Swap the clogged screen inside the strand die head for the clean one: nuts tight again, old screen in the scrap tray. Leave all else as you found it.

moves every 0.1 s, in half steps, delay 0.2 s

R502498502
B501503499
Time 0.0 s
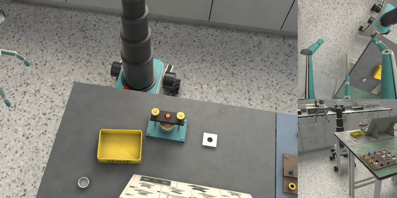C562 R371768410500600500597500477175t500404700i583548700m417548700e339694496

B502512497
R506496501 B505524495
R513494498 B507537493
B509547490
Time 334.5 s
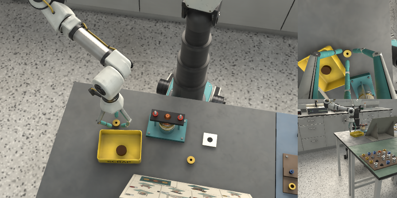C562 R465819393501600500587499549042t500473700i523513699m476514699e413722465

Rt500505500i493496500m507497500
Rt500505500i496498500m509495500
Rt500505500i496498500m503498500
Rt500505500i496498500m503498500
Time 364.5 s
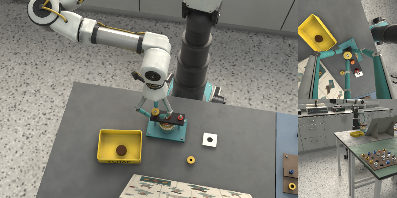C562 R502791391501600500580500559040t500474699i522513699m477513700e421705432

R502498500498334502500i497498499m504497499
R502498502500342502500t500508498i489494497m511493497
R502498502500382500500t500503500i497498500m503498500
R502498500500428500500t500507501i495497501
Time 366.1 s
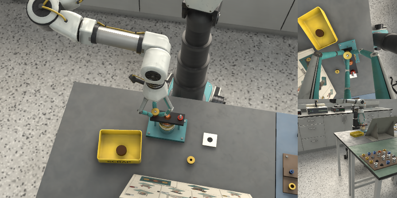C562 R502791391501600499593500537024t500482698i516509698m484509699e421707433

R502498500500666500500
R502498500500666500500
R502498500500666500500e504540521
R502496500500664500500
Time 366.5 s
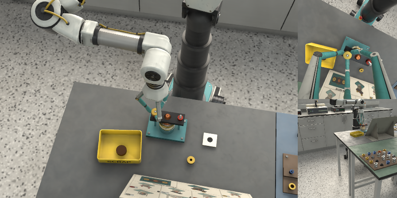C562 R502791391501600500587499451024t500482698i516509698m484509699e422714436

R502496500500664500500
R502498500500664500500
R502498500500666500500e508544524
R502498500500666500500
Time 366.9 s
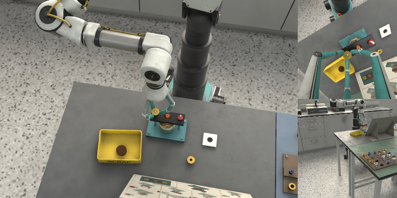C562 R502791391500600500517500401024t500482698i517509698m484509698e424720439

R502496500500666500500i475490490
R502496500500664500500
R502498500500664500500e518548525
R502498500500660500500
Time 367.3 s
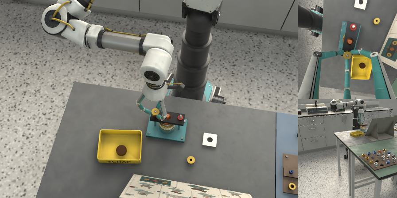C562 R502791391500600500434500425024t500482698i516509698m484509698e427728442

R502496500500642500500
R502496500500616500500
R502496500500576500500
R502498502500542500500
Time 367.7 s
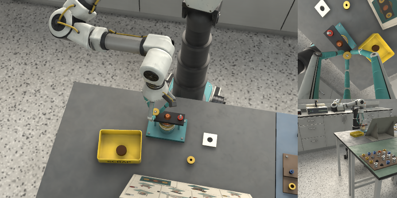C562 R502791391501600500400501494024t500482698i516509698m483508699e430736445

hold
hold
hold
R502496500
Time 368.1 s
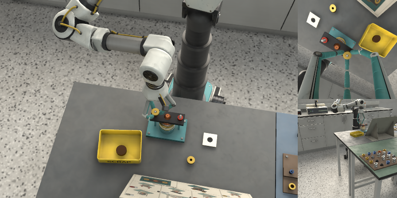C562 R502791391501600500401501513024t500482698i516509698m484508698e431738446

hold
Rt500511496i481493493m518491493
Rt500504499i494498498m506497498
Rt500499500i501500500m499500500
Rt500499500i501501500m499501500
Rt500498500i502501500m499501500
Rt500498500i502501500m499501500
Rt500497500i503502500m497502500
Rm498501500
Ri503502500m497502500
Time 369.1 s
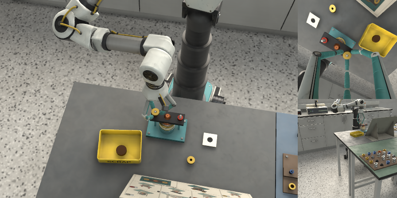C562 R502791391501600500401501513031t500478698i519510698m481510699e431737446

Rt500498501i503502501m498502500
R504496503t500497501
R504478503
R506458499500494500500t500497500i502501500m498502500
R517446487500462500500e494464462
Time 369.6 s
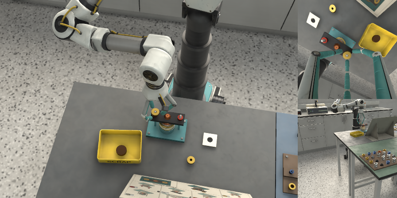C562 R502790391501600500401501513040t500474699i523513699m477513699e431737446

R529448473500426500500t500499500e491432435
R544464455500390502500e497416414
R557482443500370502500e507404404
R564500436500360500500e524420409
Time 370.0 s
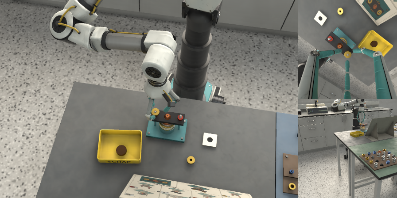C562 R505783387501600499402500482044t500472699i524514699m475514699e431729437

R567512432500358500500e534438419
R566522434500356500500e545458431
R566530434498356500500e549468438
R564536436498354500500e553474442
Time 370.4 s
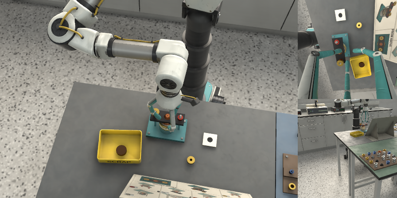C562 R515784377500600500441500419044t500472699i524514699m475514699e437719422

R562544438498354500500e556484449
R559550441498354500500e556496457
R556556445498354500500
R551562450498354500500
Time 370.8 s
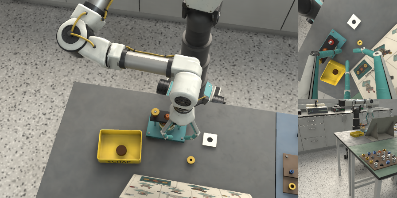C562 R525791367500600500516500401044t500472699i524514699m475514699e446716413

R547570453498354500500
R539578462498354500500
R532582469498356500500
R524580478498366500500e540498481
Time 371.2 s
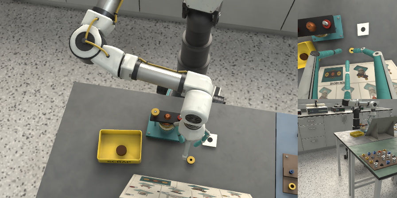C562 R532802359500600500581500442044t500472699i524514699m475514699e455715408

R515572486498384500500
R509550493498420500500
R505528497498454500500
hold
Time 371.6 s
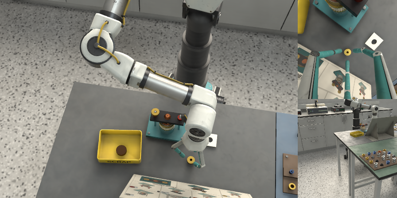C562 R535814356500600500600500504044t500472699i524514699m475514699e461715405

hold
hold
hold
hold
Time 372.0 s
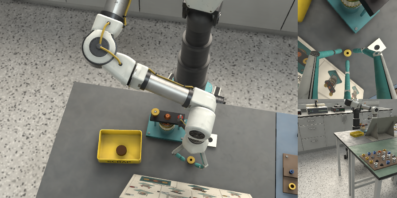C562 R535815356501600500599499512044t500472699i524514699m475514699e461716405

R504504503
R504510503
R504520503
R504526503
R502524502
R502520500
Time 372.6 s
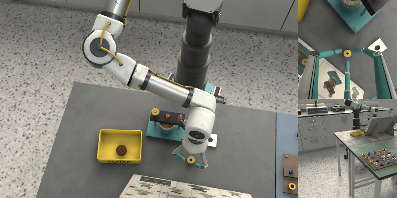C562 R535817356501600500599499512044t500472699i524514699m475514699e462717405

R502510500
hold
hold
Rt500501500i498499500m502499500
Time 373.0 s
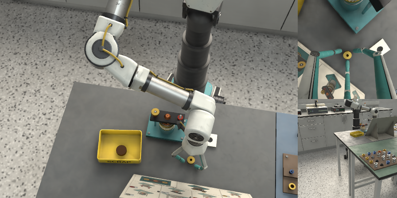C562 R535820356501600500599499512044t500472699i524514699m475514699e463719406

Rt500507500i493496500m506496500
Rt500511500i491495500m509494500
Rt500502500i496498499m504498499
Rt500510497i486492495m514492496
Rt500518494i476486490m523487491
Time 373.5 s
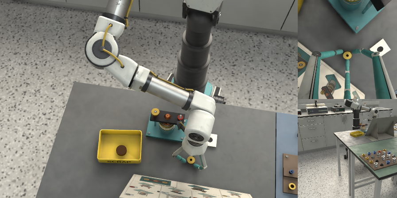C562 R535820356501600500599499512028t500480699i518510699m482510699e463719406

Rt500524491i470483487m529483487
Rt500522492
Rm529484487
Rt500520493
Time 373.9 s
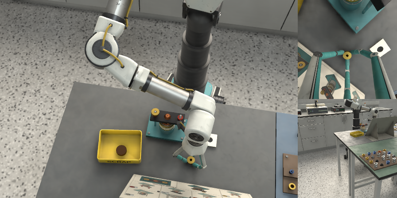C562 R535820356501600500599499512024t500482698i515509698m483509698e463719406

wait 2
R502494500
R502488500
R502482502
R502478502
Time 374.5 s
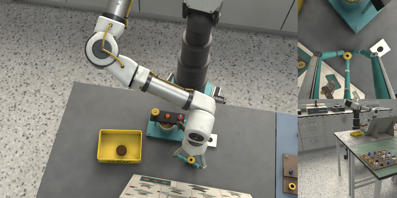C562 R535820356501600500599499512024t500482697i515509698m483509698e463718406

R502482502
Rm530485487
R502494500
hold
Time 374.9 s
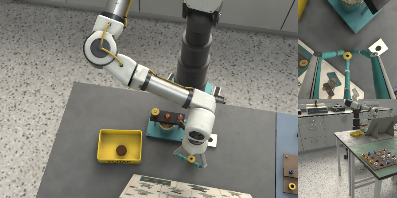C562 R535817356501600499599499512024t500482697i515509698m484509698e462717405

hold
R501482504500488500500
R501468506500474500500
R498452510500462500500
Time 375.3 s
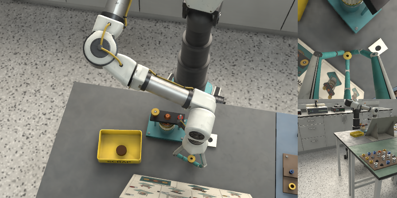C562 R535817356501600500599499513024t500482697i516509698m484510698e462717405

R498446512500456500500
R498442514500452502500t500519494i470484487
R497442516500452502500e481452491
R497442520500450502500
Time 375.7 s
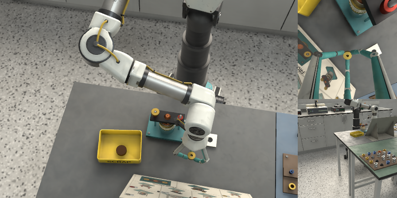C562 R534809357501600499594499534024t500482697i516509698m484510698e459712404

R494444521500450500500
R494446523502450500500
R494446525502452500500
R493448527500452500500
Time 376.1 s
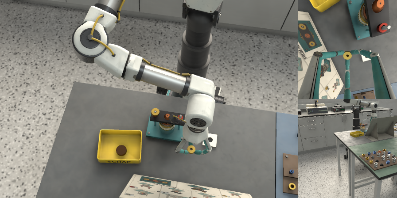C562 R533801360501600499581500558024t500482698i515509698m484510698e455704404

R493448531500452500500
R490450535500450500500
R490452537500450502500
R489458541502450502500i470485487m530485487
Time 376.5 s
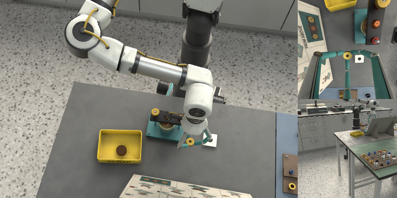C562 R532793365501600499563500578024t500482698i515509698m484510698e451698404

R489460543500450502500
R486466546500450500500
R486468548500452500500e465468516
R485476552502452500500e469470515
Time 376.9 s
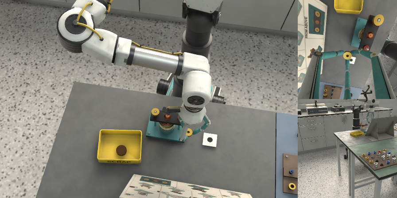C562 R530787371500600499540501592024t500482697i515510698m484510698e447693406

R485482552502450500500
R484490554502450500500
R482498556500450500500
R483506552500454500500
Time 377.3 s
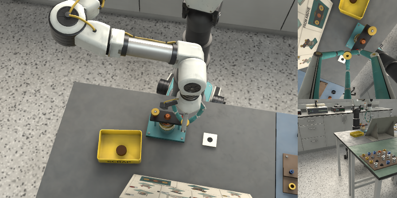C562 R527784379501600500514500599024t500482698i515510698m484511698e442689408

R486510544500460500500
R493512529500472502500i470485487m530483486
R499508516
hold
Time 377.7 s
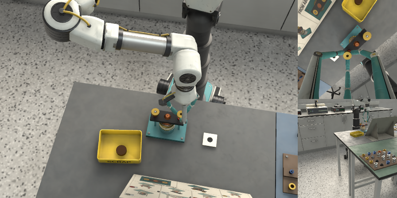C562 R524785386501600500491500600024t500482698i515510698m484511698e439689411

hold
hold
R502498502
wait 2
R504502501
